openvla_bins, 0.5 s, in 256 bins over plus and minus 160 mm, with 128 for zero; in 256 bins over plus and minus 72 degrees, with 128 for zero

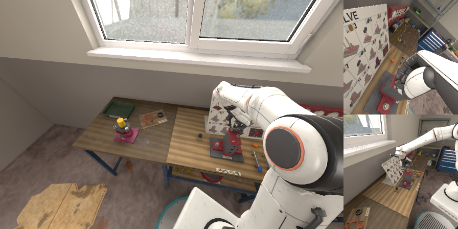R 385 78 726, 0 70 72, 98 15 -14, 9, tips 23 53 175, 33 84 177, 9 83 177, -14 58 85, -30 57 77. Base. Camera 807, 0 -69 -73

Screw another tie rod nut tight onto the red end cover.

127 130 128 127 70 67 27 129 126 129 128 130 129 128 129 129 128 127 130 129 127 131 128 128 128
